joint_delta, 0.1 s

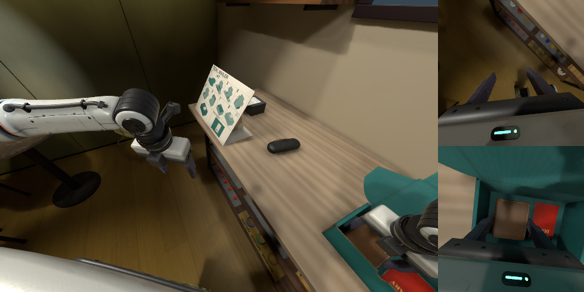R joints 52 83 -76 130 56 -79 106, 340 -395 30, 15 -21 -97, -80 -60 0, 92. L joints 89 56 -87 130 79 -88 74, 395 201 150, 21 0 -98, 0 -100 0, 88. Torso joints 370. Base. Head 12 45. Camera 150 17 542, 69 15 -71, 21 -98 0

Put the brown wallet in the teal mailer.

R490494494492487511503511 B500500500 E500500
